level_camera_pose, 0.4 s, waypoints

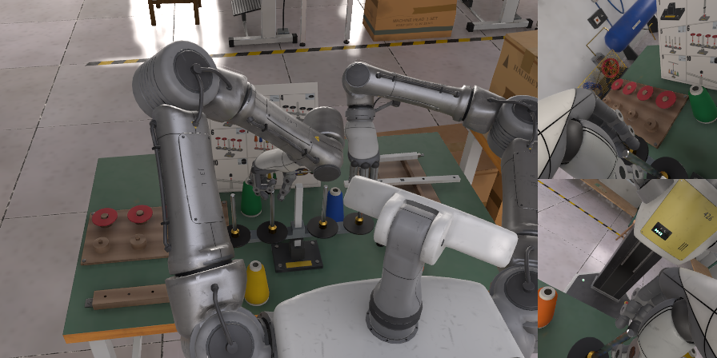R 212 805 949, 0 100 -1, -2 -1 -100, 18, tips 16 34 134, 26 68 135, 7 68 135, -11 44 71. L 4 803 918, 0 100 0, 94 0 -33, 17, tips 16 -34 135, 26 -68 136, 7 -67 135, -11 -43 71. Base. Camera 1028, -1 64 77, 100 1 0
R553701487500600499498499400018t500500500i500500500m500500500r500500500 L501701480500600500594500467017t500500500i500500500m500500500r500500500 B500500500

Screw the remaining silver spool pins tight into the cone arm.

R553701487500600500494500400009t501504500i500494500m500494500 L501701480500600500593500464005t501494500i500509500m500506500
